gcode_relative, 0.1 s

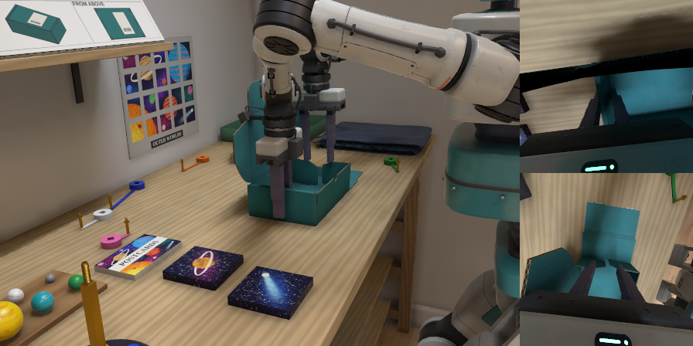R 449 -127 880, -4 1 -100, -100 3 4, 49. L 452 101 824, 0 -3 -100, -2 -100 3, 23. Base. Camera 65 984 1216, 42 -85 -31, -90 -43 -4

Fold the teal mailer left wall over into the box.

T1 G91 G1 X0.0 Y0.0 Z0.0 A0.0 B0.0 C0.0 S49.8
T2 G91 G1 X0.1 Y0.5 Z0.1 A-0.1 B0.2 C-0.1 S13.5
